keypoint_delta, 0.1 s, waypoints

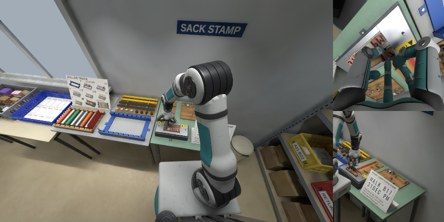R 8 744 483, -1 100 -4, 18 4 98, 23, tips 0 -34 152, 26 -9 109, 15 10 149, -6 4 143, -26 -8 108. Base. Camera 851, 0 78 62, 100 0 0

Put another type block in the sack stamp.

R499494500503500504501500496t500501498i500500501m500500500r501498498l500500500 B500500500
